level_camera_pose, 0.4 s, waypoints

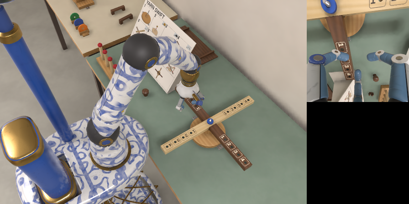R 122 981 703, 0 100 2, -100 0 8, 47, tips 0 -31 133, 27 16 133, -28 16 132. Base. Camera 1103, -2 81 59, 100 2 0
R531745426500600502400500508047t500500500i500500500m500500500 B500500500

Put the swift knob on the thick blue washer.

R499751450499600501400499502048i501500501m500500501
